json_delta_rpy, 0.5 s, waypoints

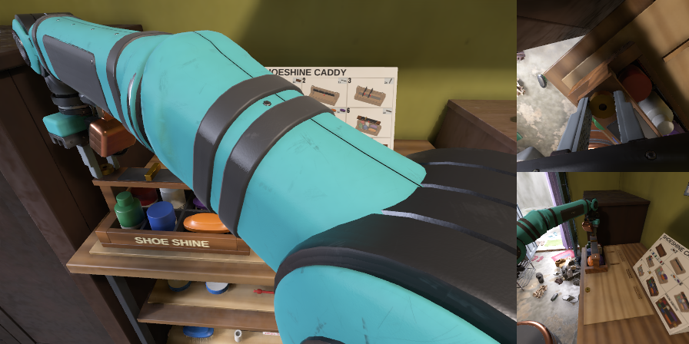R 392 824 962, 0 0 -100, 99 -14 0, 27. Camera 98 366 1245, 77 32 -55, 38 -92 -1

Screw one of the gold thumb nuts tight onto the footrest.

{"arm": {"position": {"x": 0.1, "y": 0.1, "z": 0.6}, "rotation": {"roll": -0.1, "pitch": 0.1, "yaw": 11.5}, "grip": 0.37}}
